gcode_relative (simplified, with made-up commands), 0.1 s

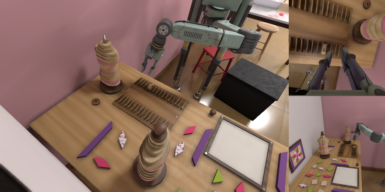R 677 -233 127, 17 -20 -96, 1 -98 21, 28. Base. Camera 1310 16 695, -61 -24 -76, -43 90 6

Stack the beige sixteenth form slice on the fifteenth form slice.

G91 G1 X0.9 Y10.2 Z-11.3 A3.3 B2.1 C-2.7 S28.4
